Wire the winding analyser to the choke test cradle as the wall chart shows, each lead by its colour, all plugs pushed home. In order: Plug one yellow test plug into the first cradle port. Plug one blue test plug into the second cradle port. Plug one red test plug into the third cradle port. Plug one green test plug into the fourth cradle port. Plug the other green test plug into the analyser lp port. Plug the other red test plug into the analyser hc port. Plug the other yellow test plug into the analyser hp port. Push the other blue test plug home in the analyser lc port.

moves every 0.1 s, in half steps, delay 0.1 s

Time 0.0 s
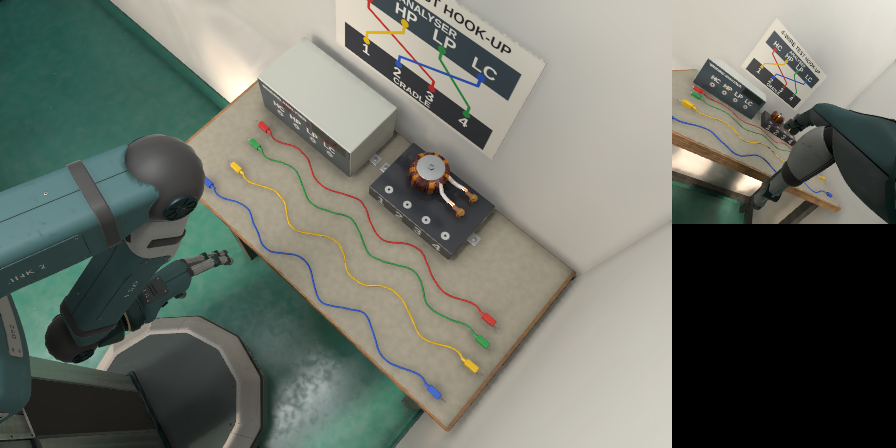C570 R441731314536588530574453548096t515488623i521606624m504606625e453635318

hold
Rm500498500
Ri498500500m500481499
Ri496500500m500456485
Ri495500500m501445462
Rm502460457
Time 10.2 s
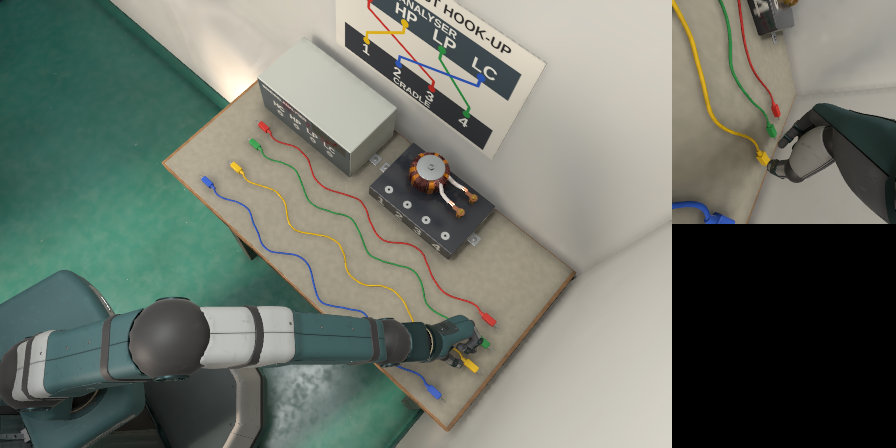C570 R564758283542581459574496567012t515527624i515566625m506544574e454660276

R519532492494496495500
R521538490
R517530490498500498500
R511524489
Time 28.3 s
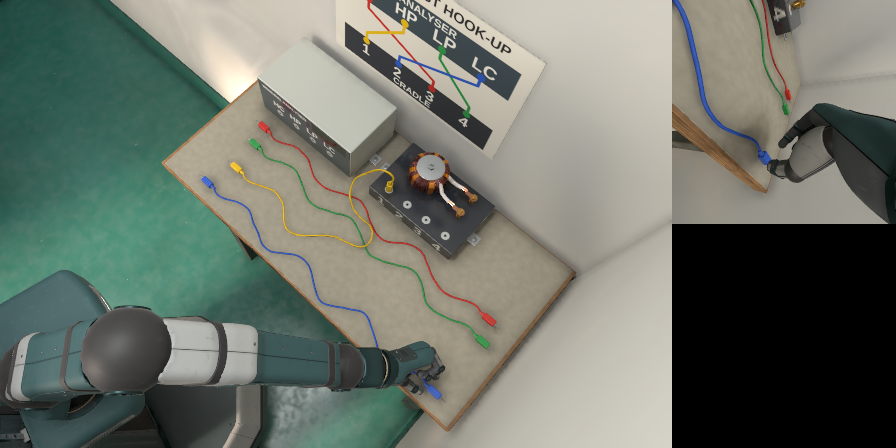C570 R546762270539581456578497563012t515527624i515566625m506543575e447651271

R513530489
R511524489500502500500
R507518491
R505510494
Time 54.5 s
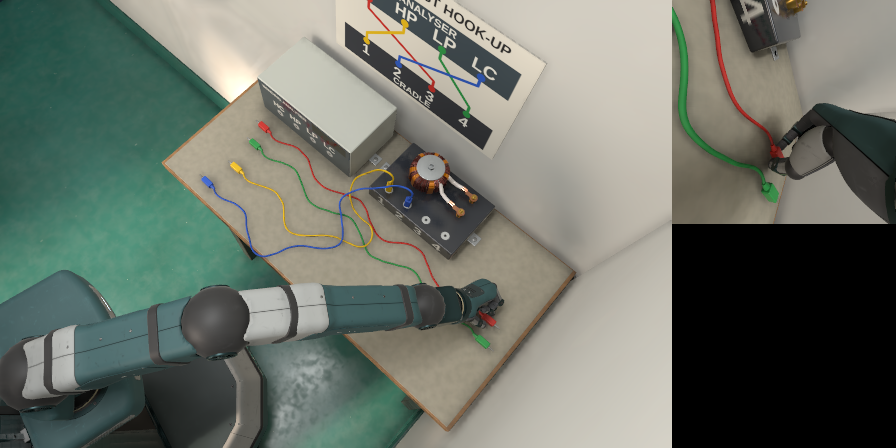C570 R578766303541584464569497572005t514532625i516560625m506543575e463678284

Rt501505500i500496500
Rt501502500i500499500
Rt502507498i501495498m500500499
Rt502511496i502491496m500500497
Rt502514495i502489495
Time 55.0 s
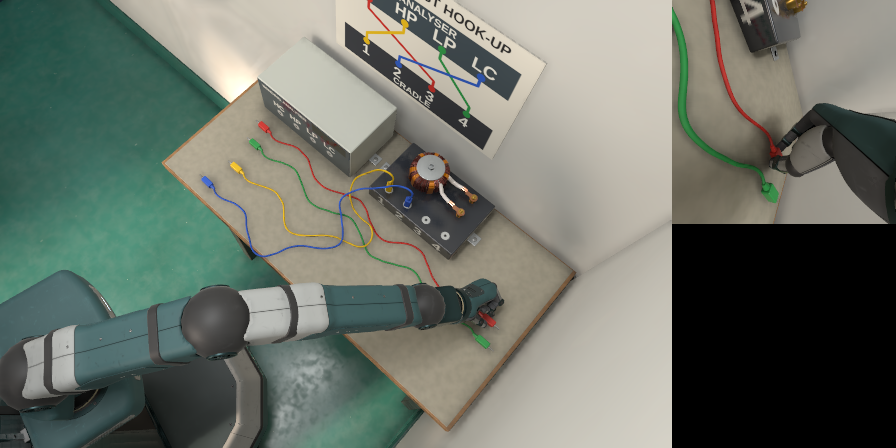C570 R578766303541584464569497572002t514534625i516557625m506543574e463678284

Rm500500497
Ri502489496m500500497
R500490502504504500500t502508498i501492498m500500497
R500472504510508501500t502505499i500496499m500500497
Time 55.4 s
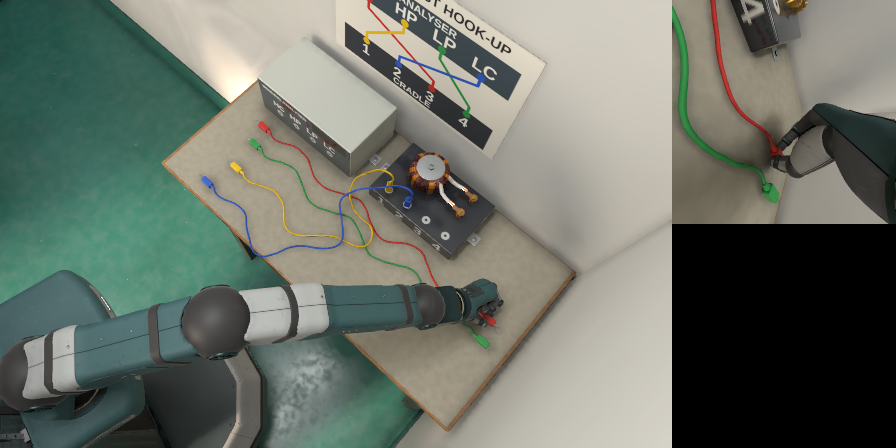C570 R578766303540584465570496571001t514535624i516558625m506544570e463678284

R497452510518514500500i500495499m500500497
R492444515526520501500m500500497
R488446519530522501500
R485456522530522501500
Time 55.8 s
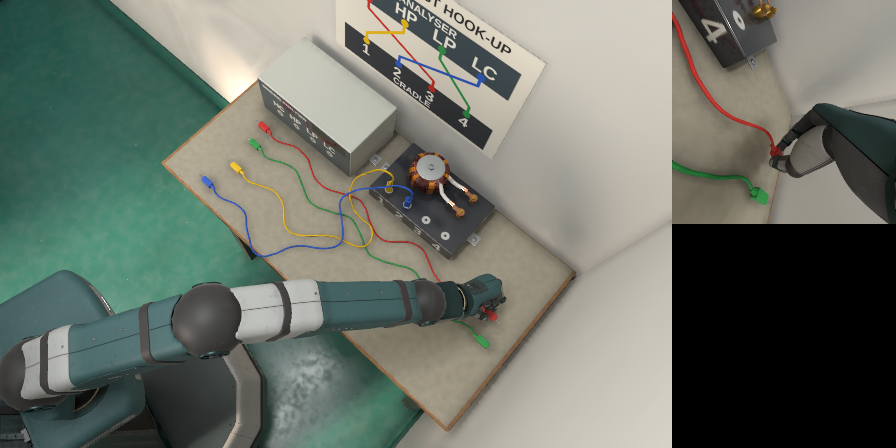C570 R577756306536590475579485560002t515534624i516558625m506544566e460671284

R481468528530520501500
R480478530532520502500
R480484532532520502500
R478486532532520502500
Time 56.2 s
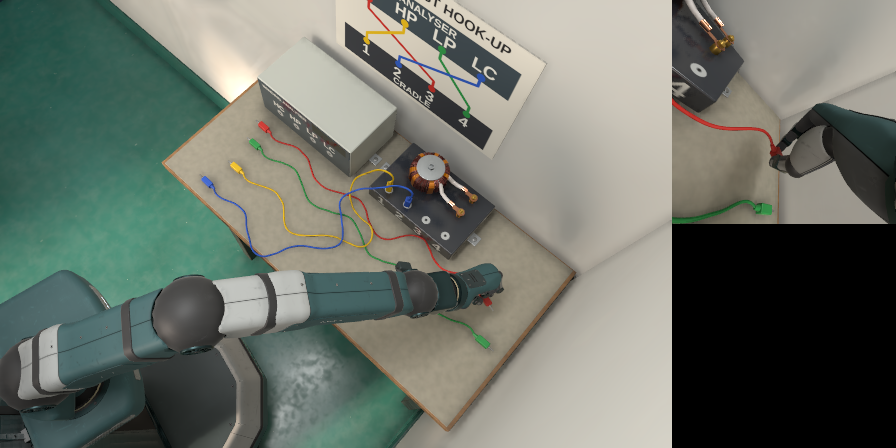C570 R573751312533594489586475545002t515534624i516558625m506544566e456665285

R478488532532520504500
R478488532534520504500
R478488532534518504500
R478488532534518504500
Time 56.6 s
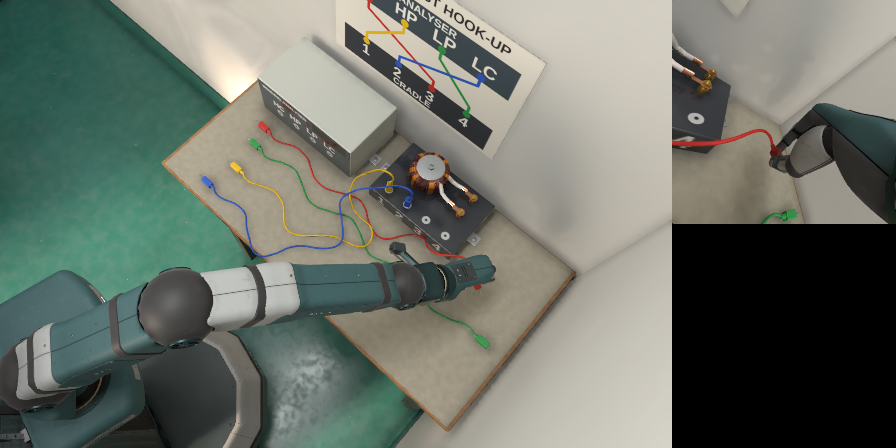C570 R568748320530595509592468522002t515534624i516558625m506544566e453661286

R478488532534518504500
R478490532534516504500
R478488534534516504500
R478488534534516504500
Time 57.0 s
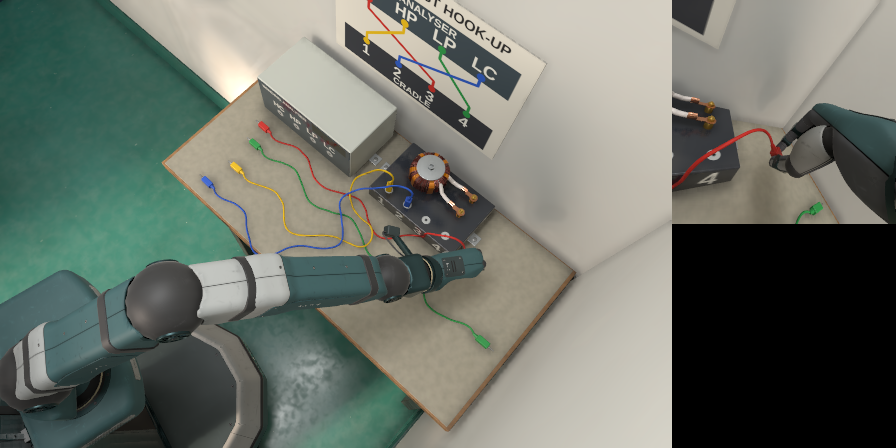C570 R563745328530591529595468502002t515534624i516558625m506544566e450658288

R478490532534516506500
R478490532534516506500
R476490533534514506500
R476490533536514506500
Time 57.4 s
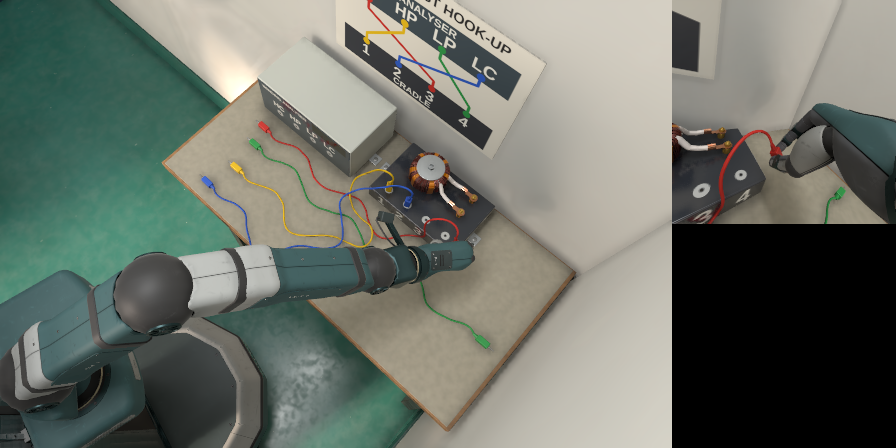C570 R559743334531584545595473486002t515534624i516558625m506544566e448656290

R478492534536514506500
R478494534535514508500
R478502534533512508500
R476510533533512508500
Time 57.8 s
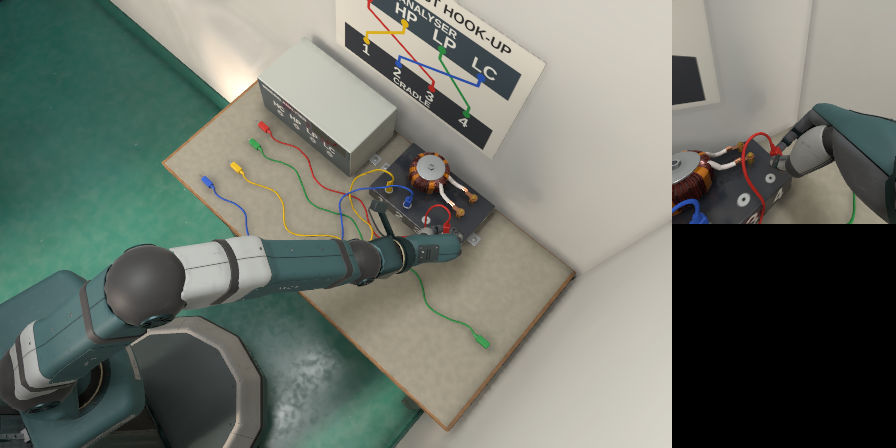C570 R554741343533570563594485469002t515534624i516558625m506544566e446655292

R478520532531510508500
R481530528527508507500
R485532524524506505500
R488528519518504504500
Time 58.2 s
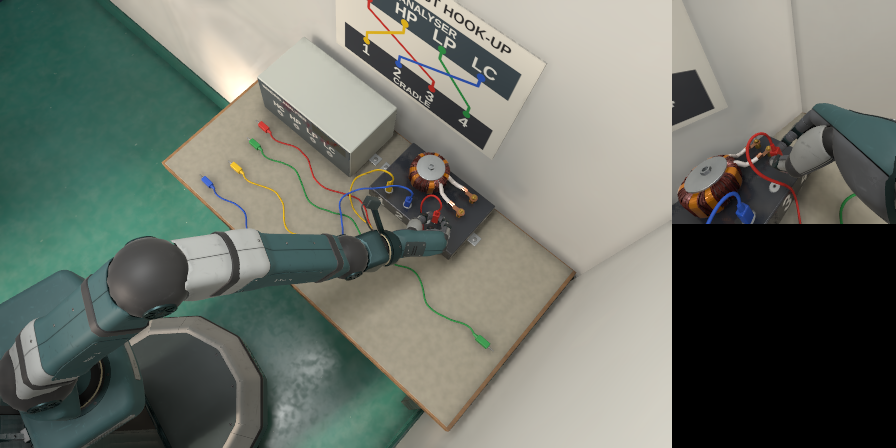C570 R550746349534557574592497460002t515534624i516558625m506544566e447658295

R491518511510502503500
R495508506
R500502502502500500500
hold
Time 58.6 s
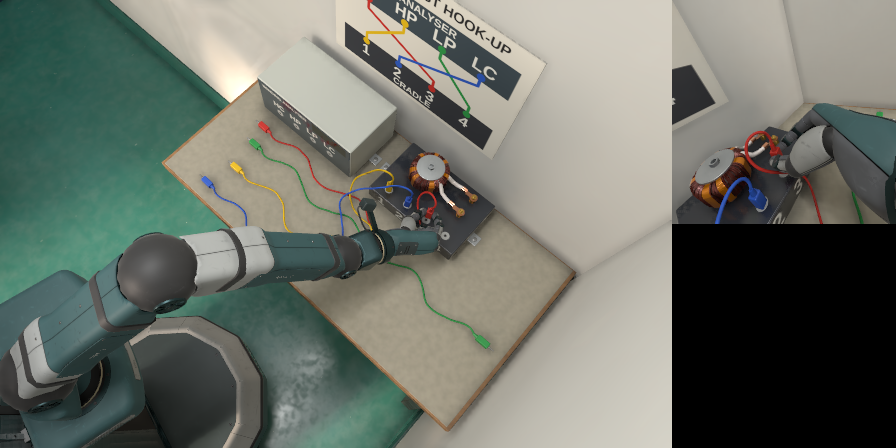C570 R549748351534554577591500459002t515534624i516558625m506544566e448659296

hold
hold
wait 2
R498506500
R498510500
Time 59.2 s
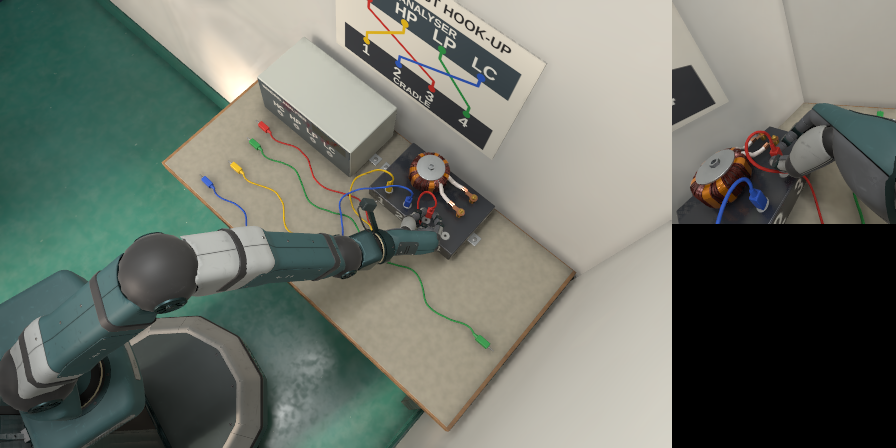C570 R549749351534554577591500459002t515534624i516558625m506544566e448659296

R498512500t500505498i501494498
R500510500
R500510500
R500510500
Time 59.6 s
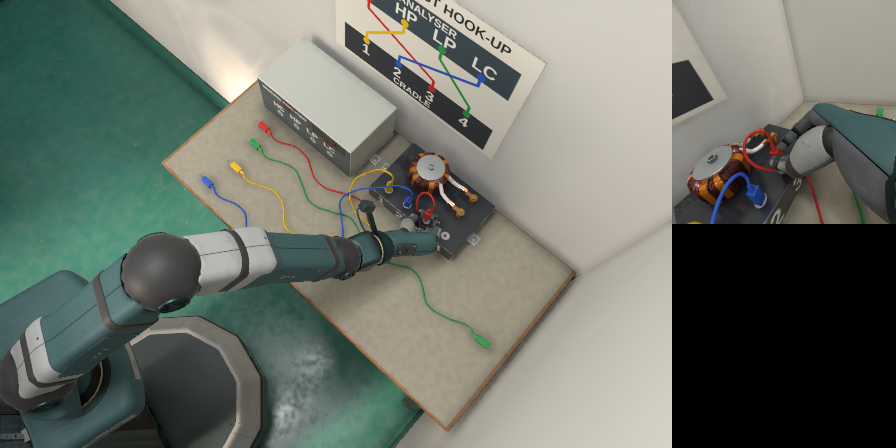C570 R548751351534554577591500459002t514534624i516558625m506544566e449661297

R500510500t502506499i501495499
R500508500
hold
Rt500508498i500494498m500501499
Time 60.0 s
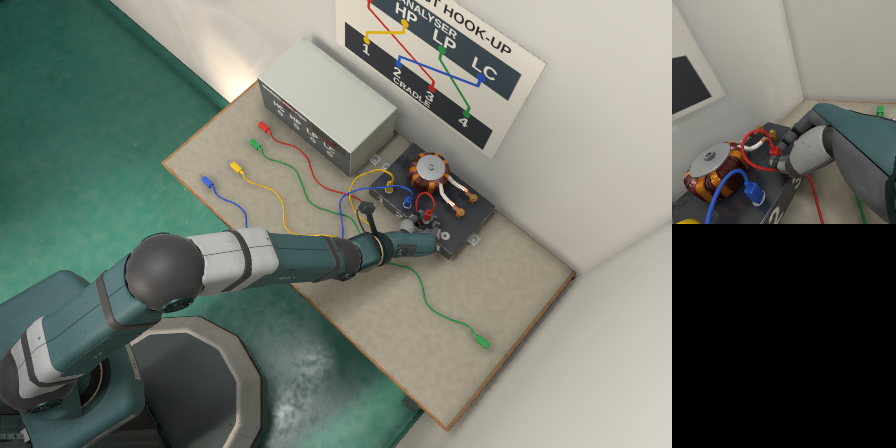C570 R549752351535554577591500459002t516534624i516558626m506544566e449661297

Rt500509497i501492497m500501498
Rt500510497i501491497
Rt501511497i502490497m500500498
Rt501512496i502488496
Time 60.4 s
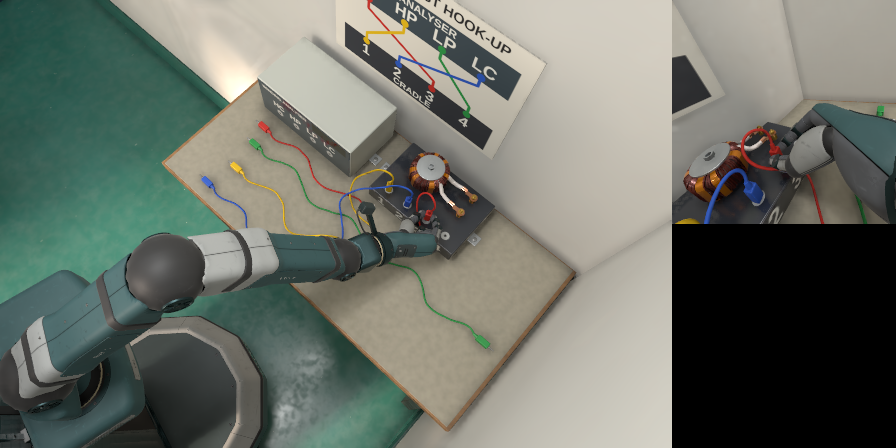C570 R549752351535554577591500459002t516535624i516558625m506545564e449661297

Rt501513496
hold
Rt501516495i502485494
Rt502525490i504475489m500500501
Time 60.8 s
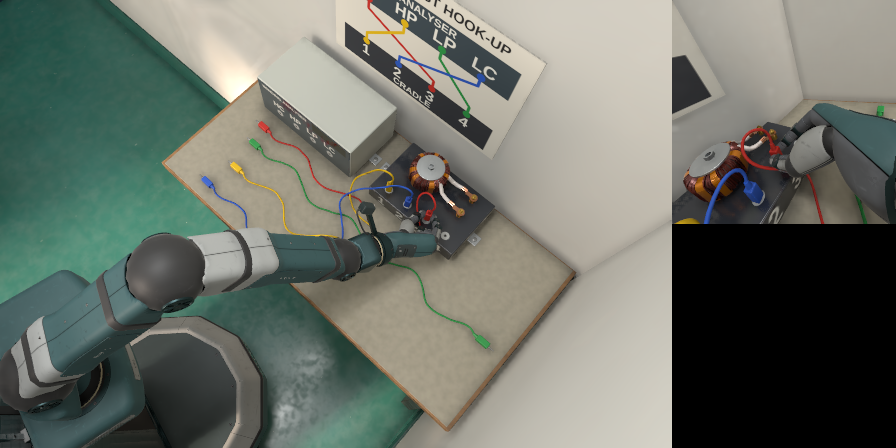C570 R548752351535554577591500459001t516535624i516558625m506545563e449661297

R498504500t503531486i506470485
R498508500i506470484m500501500
R498514500t503531485
R500518500500500500500i506470484m500500499
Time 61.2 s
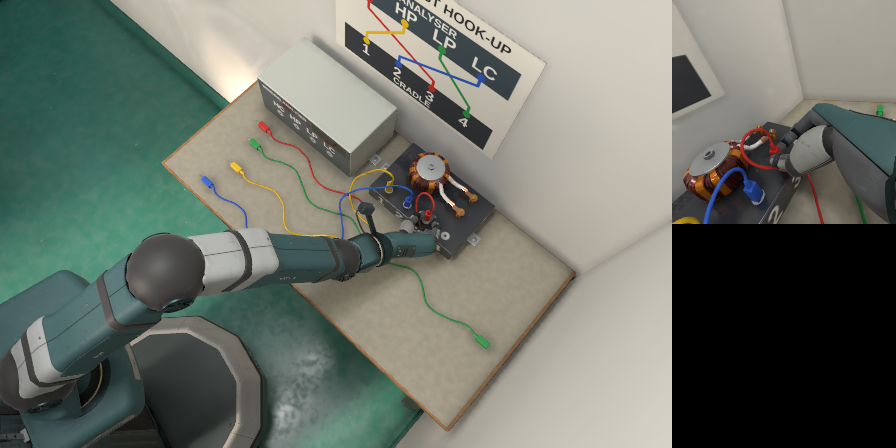C570 R548753351535554577591500459000t516536624i516557625m506545563e450662297

R498520502
R498520502
R498522500500500502500
R498526500
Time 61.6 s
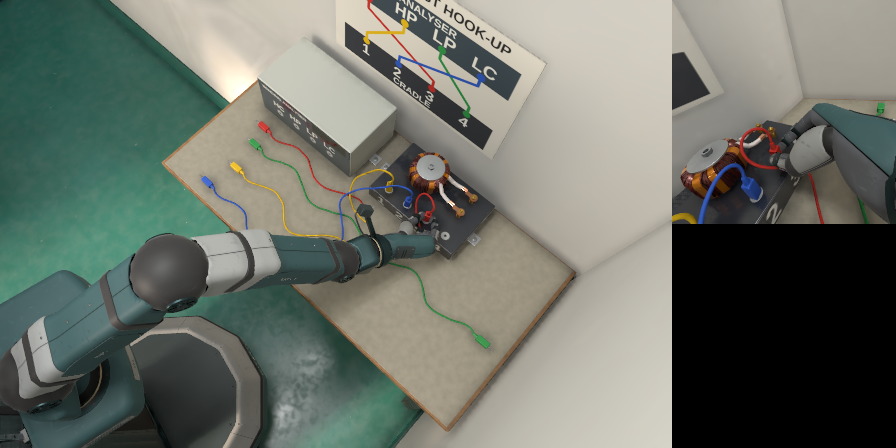C570 R548754351535553577591499459000t517536624i516557625m506545563e450663297

R498528502
R498524504
R498524502
R498526502
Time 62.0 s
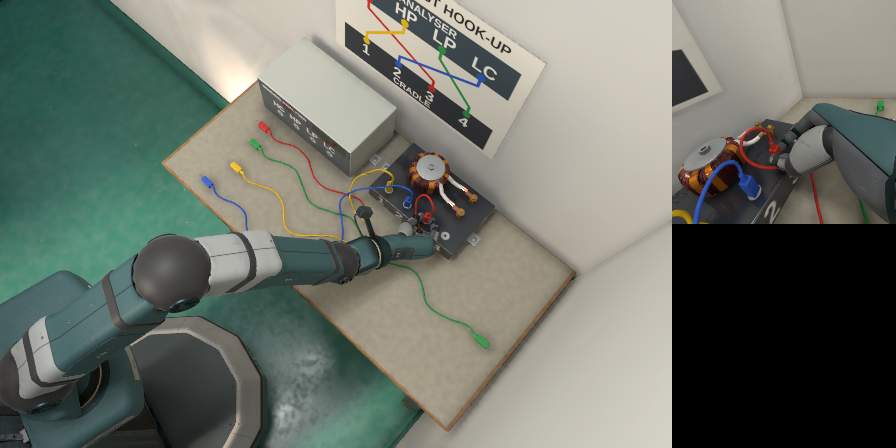C570 R548756351536552577591499459000t518536624i516557625m507545563e451664298

R498524502
R500518502
R500512502
R500508502
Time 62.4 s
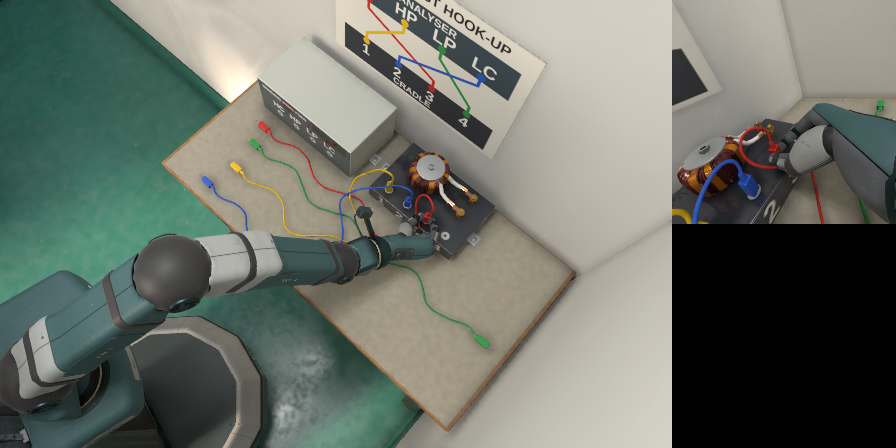C570 R548755351535553577591499459000t517536624i516557625m507545563e451664298

R502504502
R502504502
hold
hold
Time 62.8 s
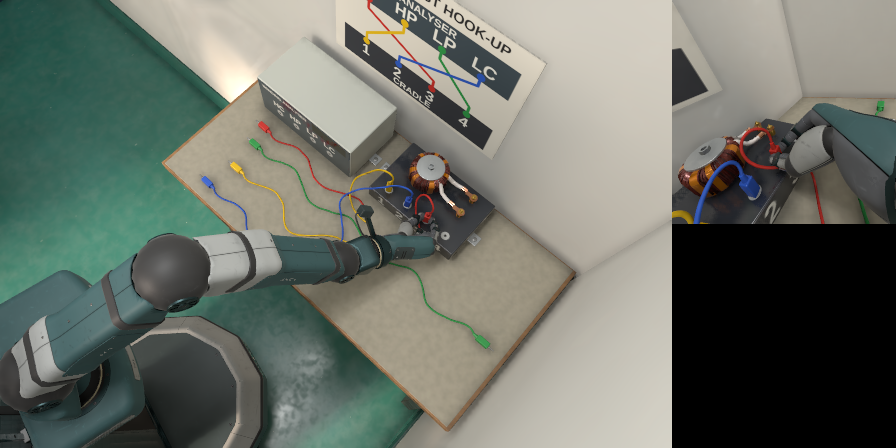C570 R548755351535553577591500459000t517536624i516557625m507545563e451663297

Rt502528488i506472486m500500501
Rt500514495i502486494m500498503
Rt499498500i500502499m500498508
Rt498493500i499508500m500499509
Rt498492500i499508500
R500502500t498492501i499507501m500501504
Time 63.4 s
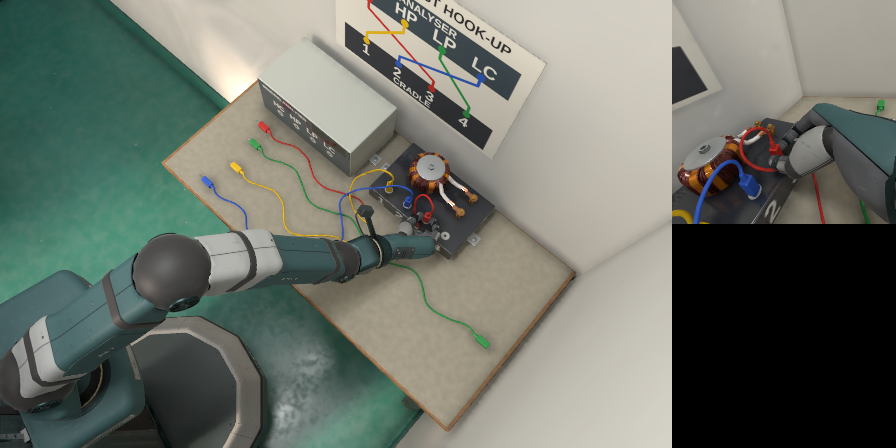C570 R548756351535554577591500459008t515531624i515564625m507543572e451664298

Ri500502500
hold
R497496494t500499500i500499500
R492488483500502500500
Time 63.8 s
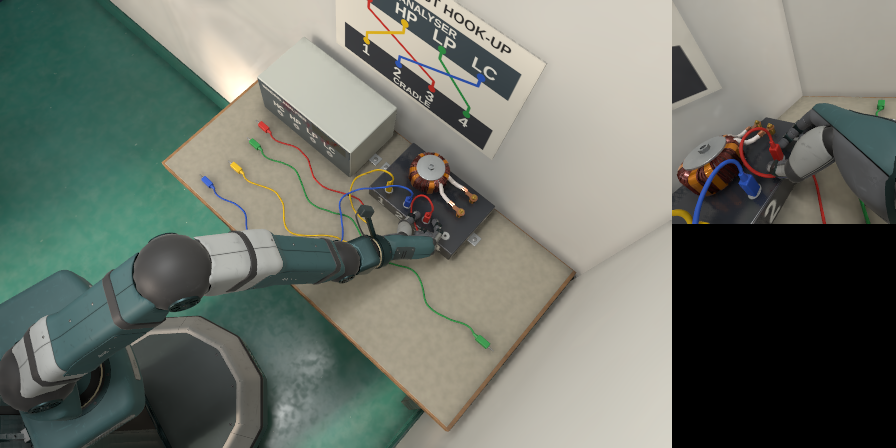C570 R548756351535554577591500459014t514526625i515566625m507544574e451663297

R483478476t501501500
R475472473500502500500t501502500
R473472475500502500500
R476474479
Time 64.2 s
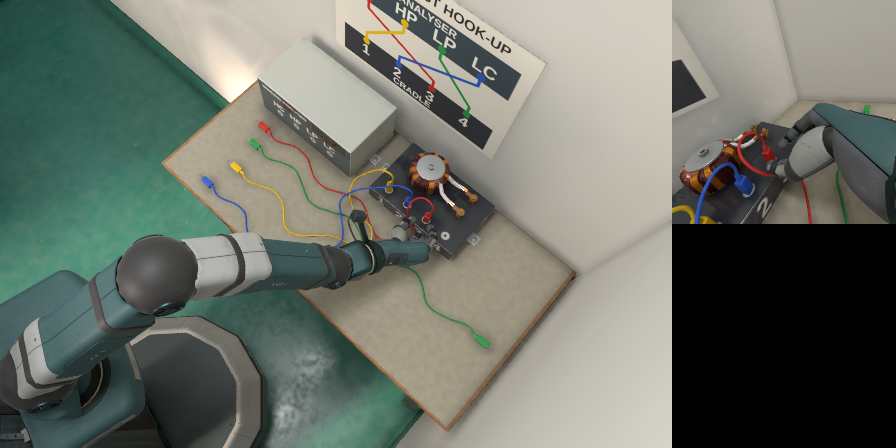C570 R543750345536554576590500457012t515528625i515566626m507544574e447657294

R483482488t500501500
R493492495500500500500
hold
hold
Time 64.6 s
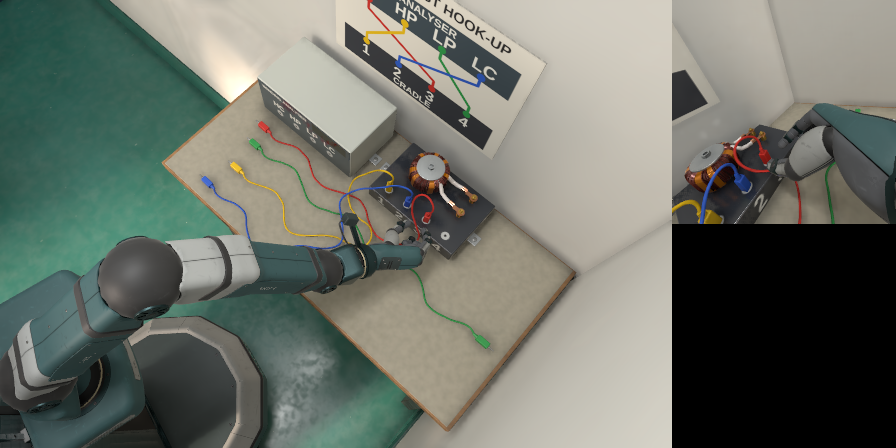C570 R541748343536554576590500457011t515528625i515566626m507544574e445654293

hold
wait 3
R491478489492498499500t500499500i500501500
R483456476482494496500
R478438463475492493500
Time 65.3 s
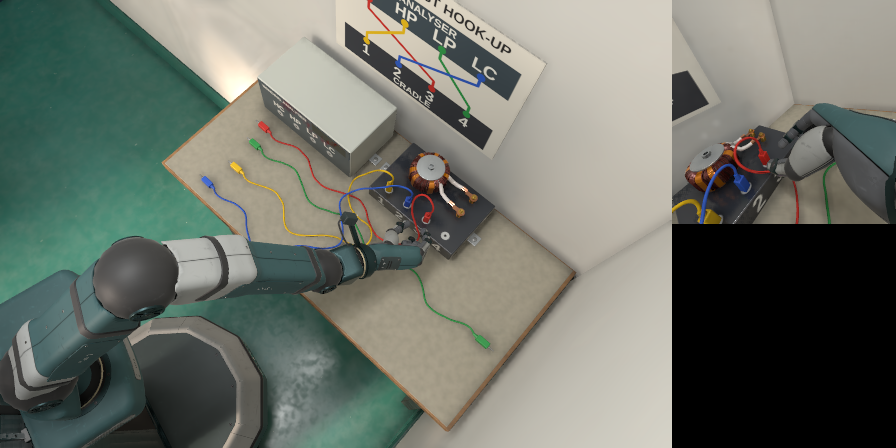C570 R539744341536558573591496459012t515528625i515566626m507544574e441650291

R481436458469490492500
R489442458465488492500
R496454461462488494500
R508468465464486494500
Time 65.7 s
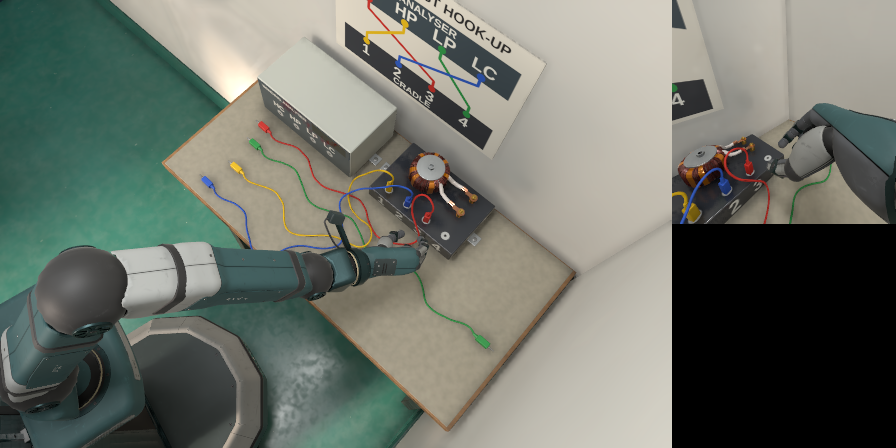C570 R537732332534572560593482469013t515527625i515566626m507544574e432641285

R516480468464486494500
R522490470464486494500
R527496473464486494500
R531500473464484494500
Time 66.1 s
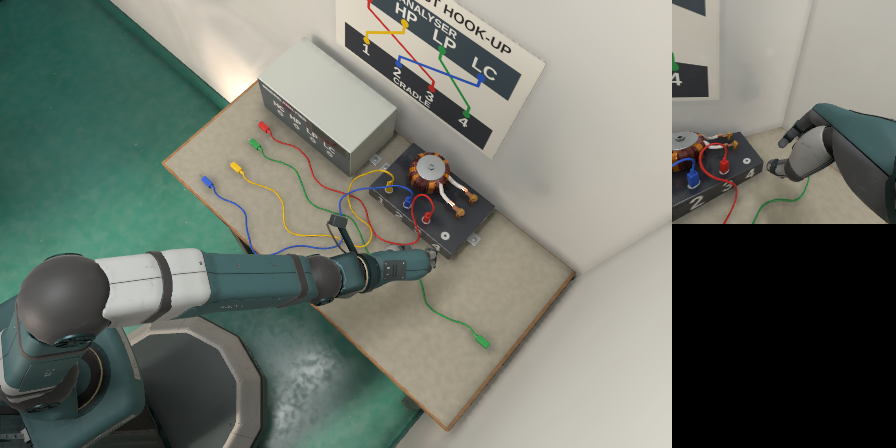C570 R541730325532584543595471485013t515527625i515566626m507544574e431640283

R531504473464484494500
R531506473466484494500
R531506473466484496500
R531506473466484496500
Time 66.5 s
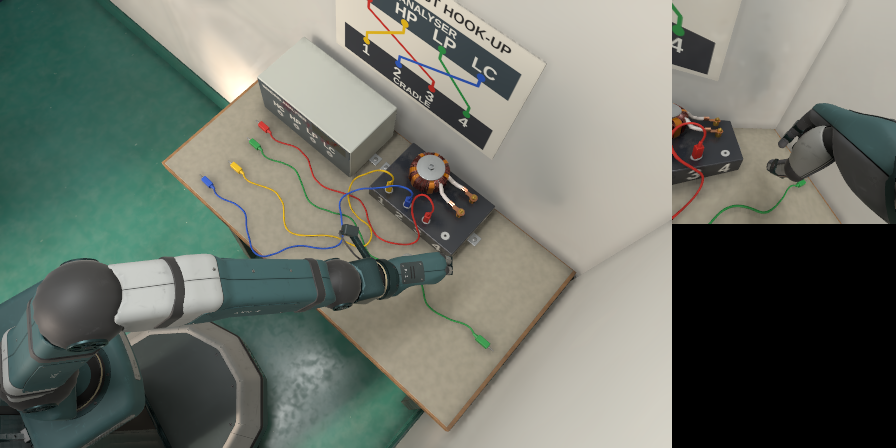C570 R548731319531592524594467505013t515527625i515566626m507544574e435643282

R531506473466482496500
R531508473466482496500
R531510473466482496500
R531512473466480496500
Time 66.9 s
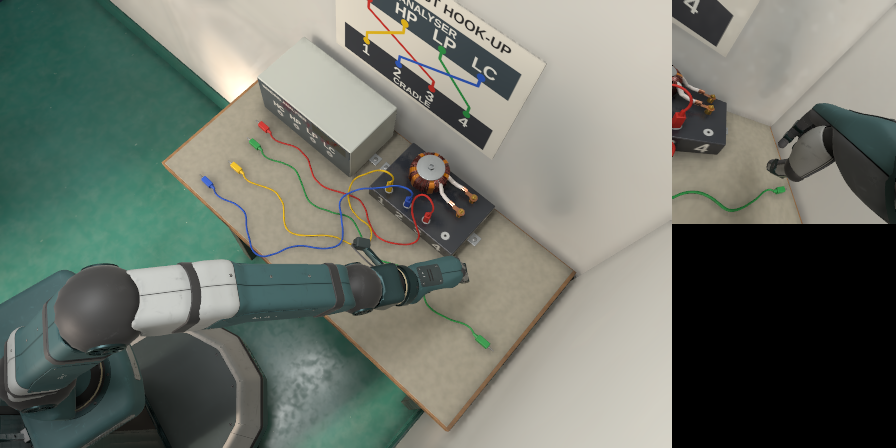C570 R555734312532595502591468528013t515527625i515566626m507544574e439646281

R529516473466480496500
R529522473466480496500
R527526473468480498500
R525532473468480498500
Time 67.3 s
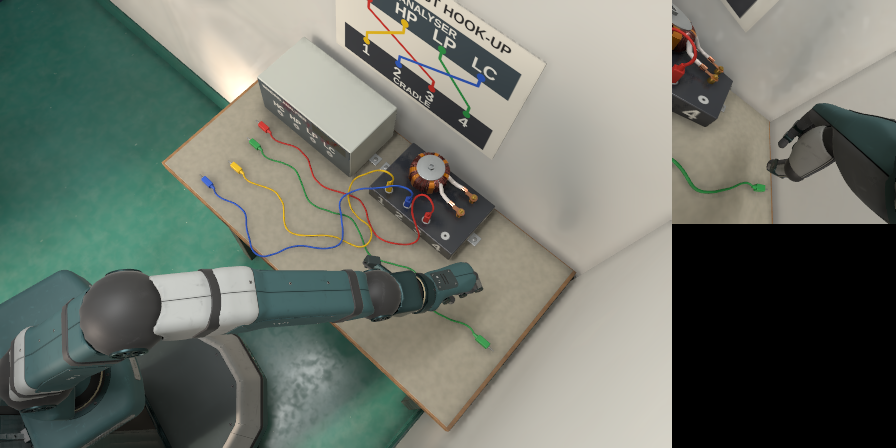C570 R561738306535592484584476548013t515527625i515566626m507544574e445650281

R526538471468480498500
R524548471468480498500
R522558470470480499500
R515558474472482499500
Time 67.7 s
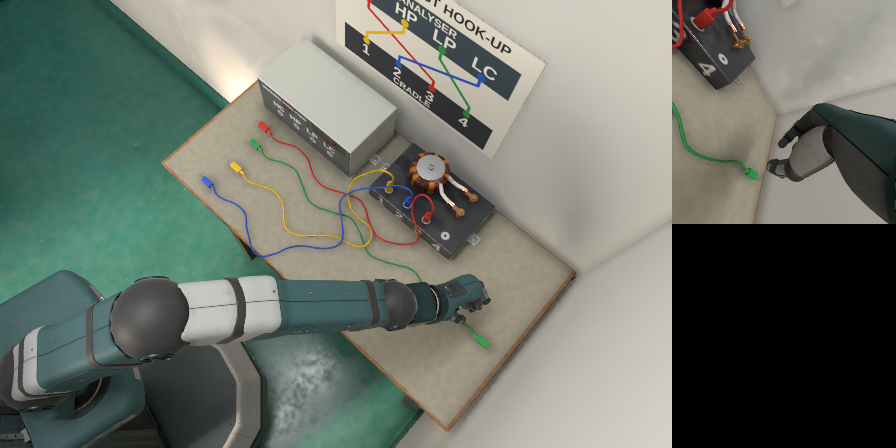C570 R566747300538587471577487563013t515527625i515566626m507544574e451657281

R513554477476484497500
R510544483482488498500
R508532487488492501500
R503516492
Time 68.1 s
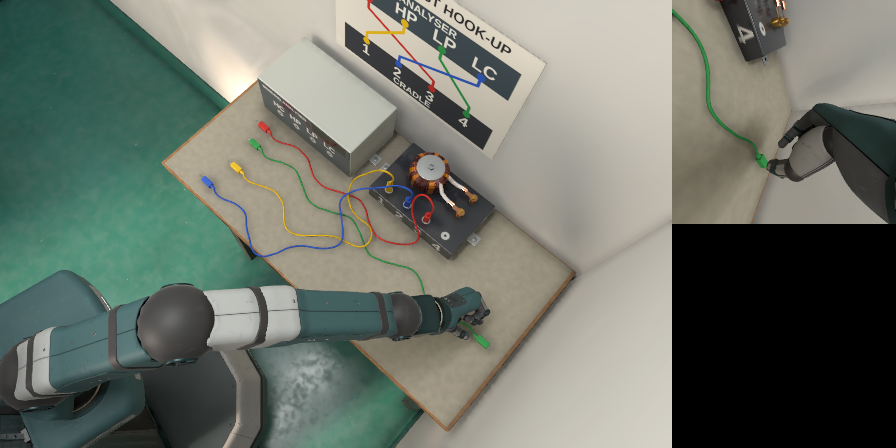C570 R568757295542582462570497571013t515527625i515566626m507544574e456663280

R500506498498498500500
hold
hold
hold
hold
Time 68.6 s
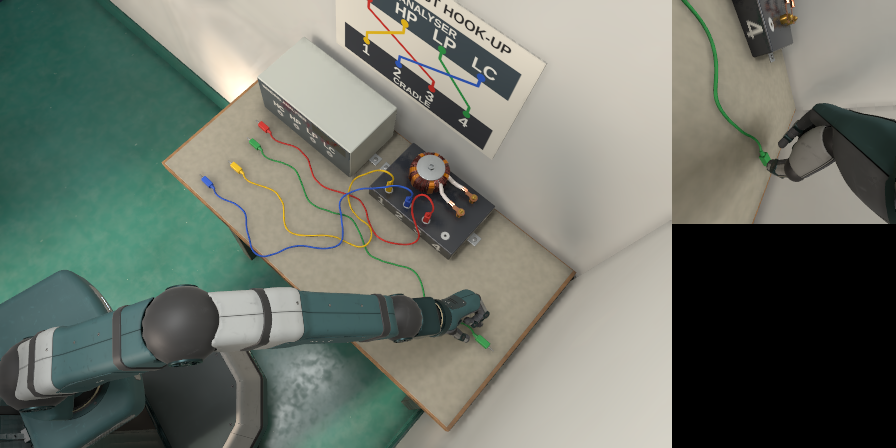C570 R568758295542582462570497571013t515527625i515566626m507544574e456664280

hold
R511514495
R521528490500502500500
R525534489
R521532490500502500500
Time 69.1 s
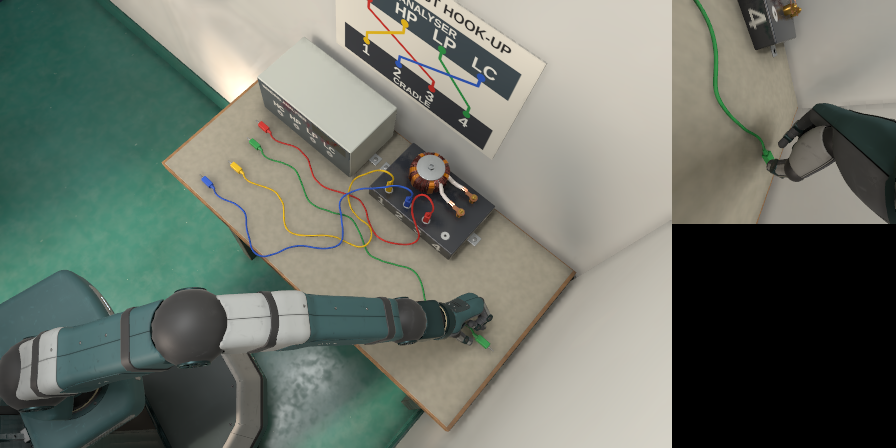C570 R572763293542582461571497570013t515527625i515566626m507544574e459668280

R515526490
R511520491500502498500
R507512495
hold
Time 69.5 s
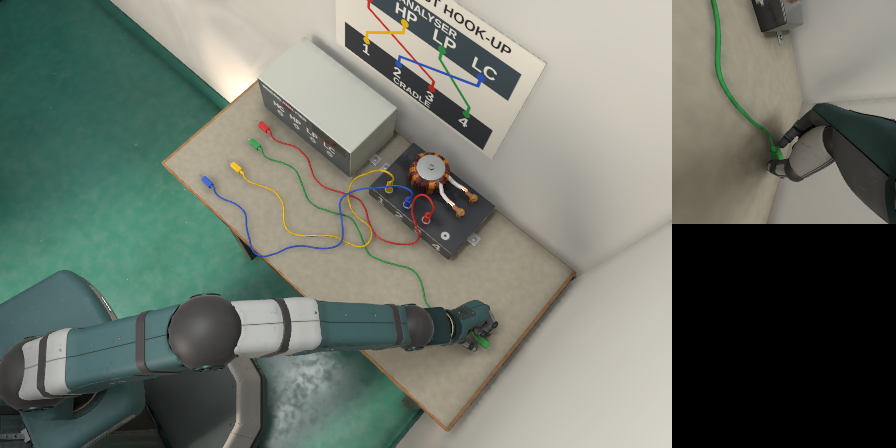C570 R574766292542582461572496570012t515528624i515566626m507544574e461673279

R500504500
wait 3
Rt500499500
hold
hold
Rt500504500i500495500
R500502502
Rt501505500i501494500
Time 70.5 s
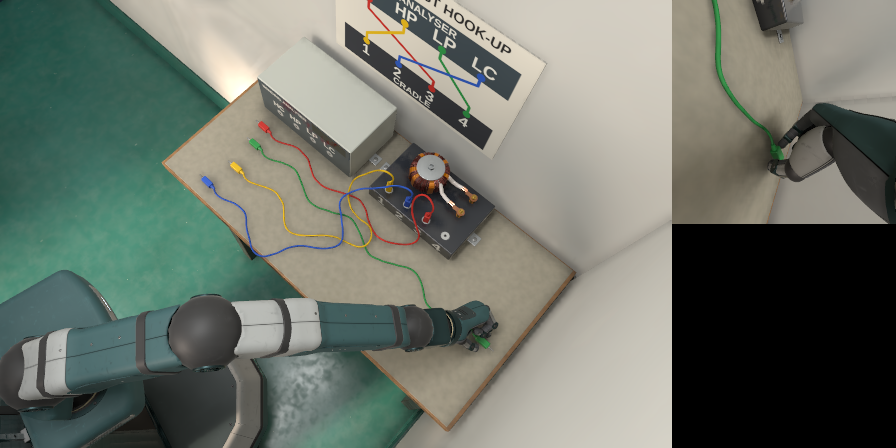C570 R574766292542582461572496570008t514530624i515562626m507544574e461673279

Rt501505500i501494500
Rt501505500i500494500
Rt501505500i500494500
Rt501502499i500497499
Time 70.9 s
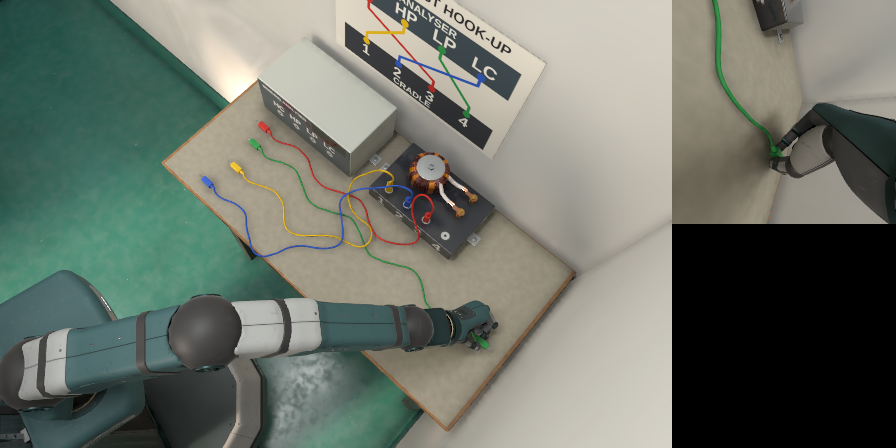C570 R574766292542582461572496570003t514533625i516558626m507544574e461673279

Rt502507498i501493497m500500499
Rt502512496i502489495m500500497
R500500500i502489496
Rt502508498i501494498m500500497
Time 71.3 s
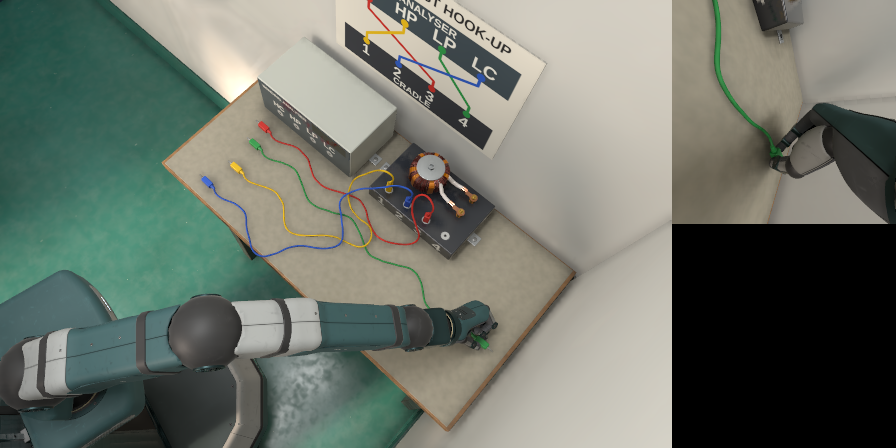C570 R574766292542582461572496570002t514534624i516556625m507544572e461673279

Rt502506499i501496499m500500497
R500490502504504500500m500500497
R499472506510508501500m500500497
R499454512518514500500m500500497
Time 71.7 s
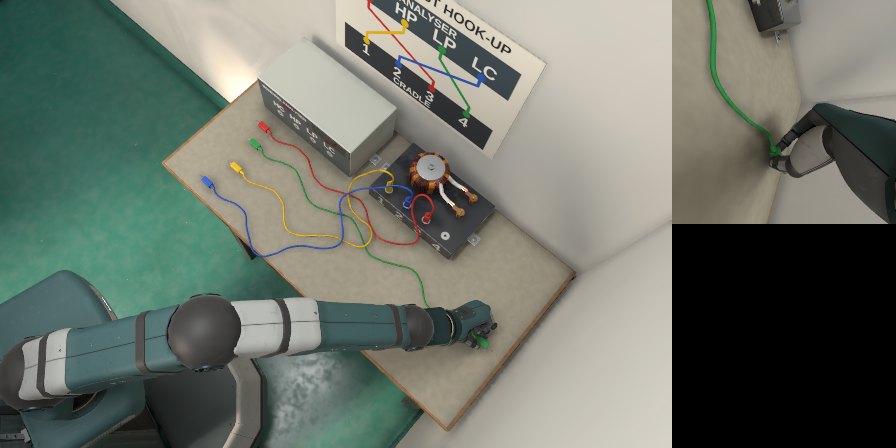C570 R574763293540584464574493567002t515534625i516558626m507544568e461671279

R496444516526518501500
R494448519528522501500
R493456525530522501500
R491468529532522500500
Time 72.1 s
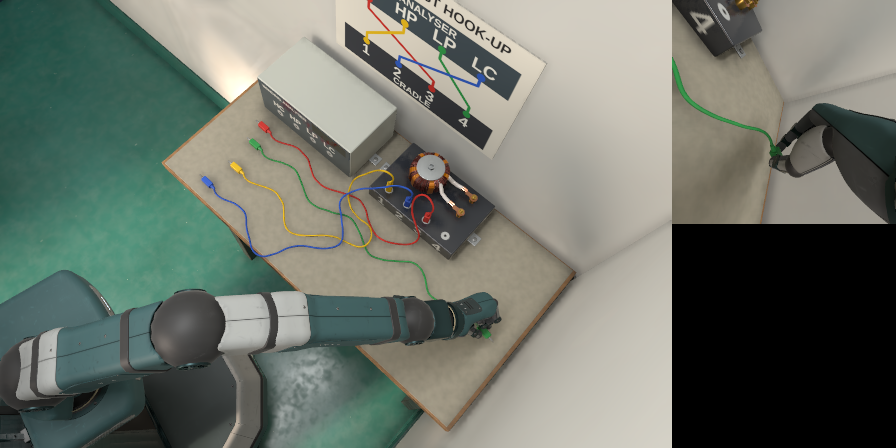C570 R572753298535591477583481552002t515534625i516558626m507544566e457665280

R488478531532520500500
R490482533532520502500
R488486533532520502500
R488486535534520502500
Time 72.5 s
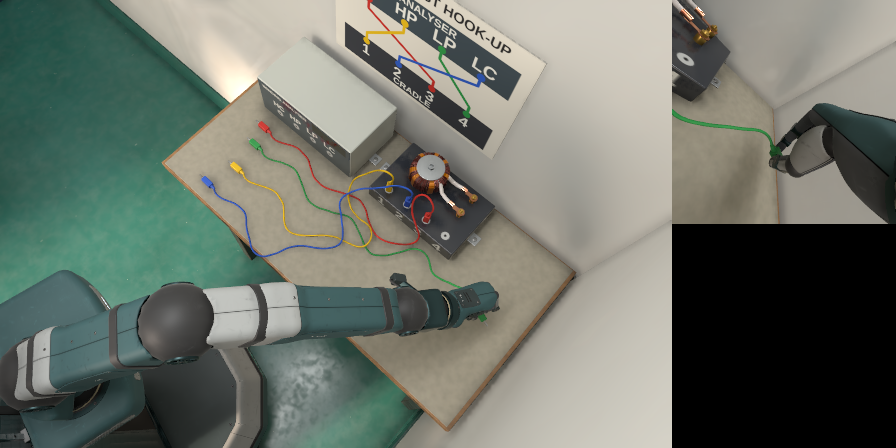C570 R570750304532594492589472535002t515534625i516558626m507544566e455662281

R488486535534520502500
R488488533532518504500
R490488533532518502500m500500499
R488488535534518502500
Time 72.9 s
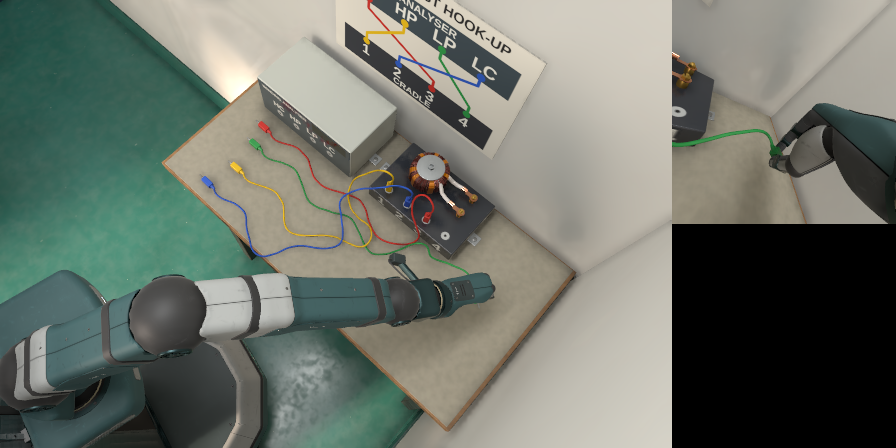C570 R567747313531594513594467512002t515534625i516558626m507544566e453660283

R488488535534518504500
R488490533534516504500t500505498
R488490533534516504500
R488488535534516504500
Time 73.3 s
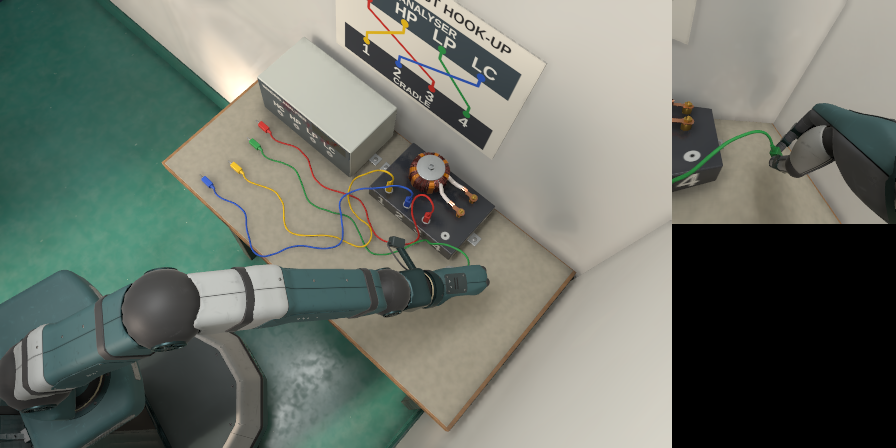C570 R565745320531590530595469495002t514534624i516558626m507544565e451658285

R486488535534516504500
R488488535534516504500
R488490535536516506500
R488492535536514506500
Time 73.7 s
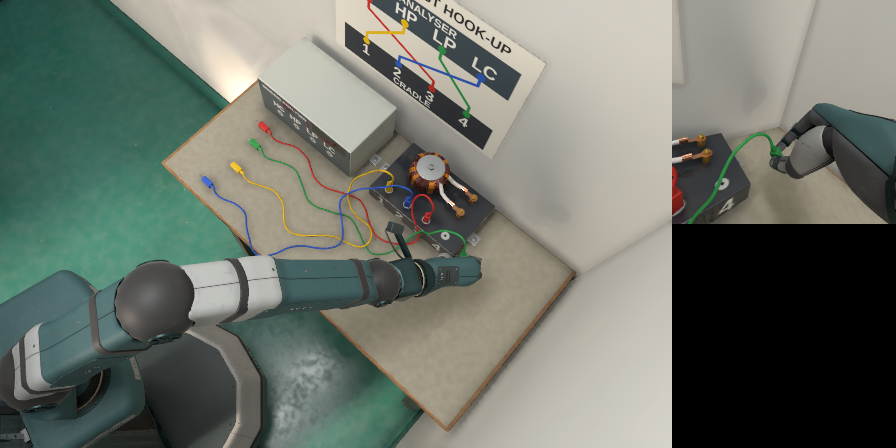C570 R563742328533581548594476476002t514534624i516558626m507544565e449657287

R486496535534514506500
R486502535534514506500
R486510537535514508500
R488520535531512508500
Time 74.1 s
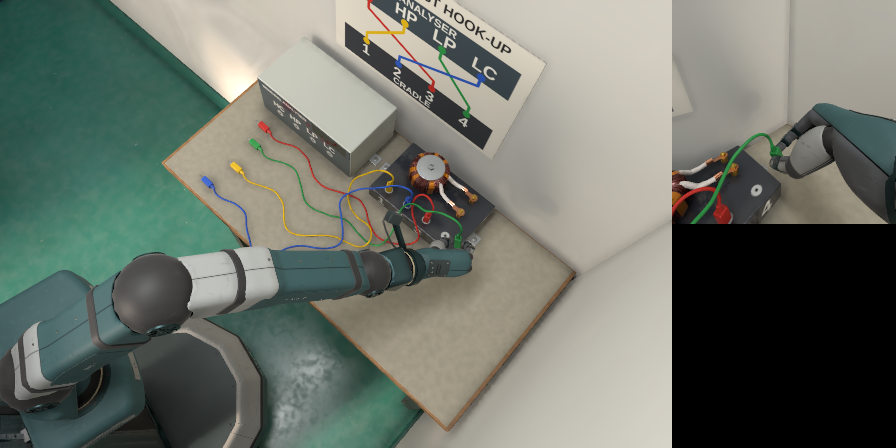C570 R560742337535567565591490460002t514534624i516558626m507544565e449657289

R491530529528510505500
R491534525522508505500
R492530519516506504500
R495520511510504501500
